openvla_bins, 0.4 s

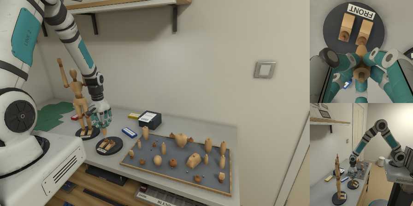R -280 116 893, 5 91 41, -42 -35 84, 19, tips 0 -17 146, 17 -5 147, 10 14 146, -11 15 146, -16 -5 147. Camera 600, -4 -91 -41

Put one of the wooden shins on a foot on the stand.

128 139 134 127 129 126 7 128 128 128 128 128 128 128 128 128 128 128 128 128 128 128
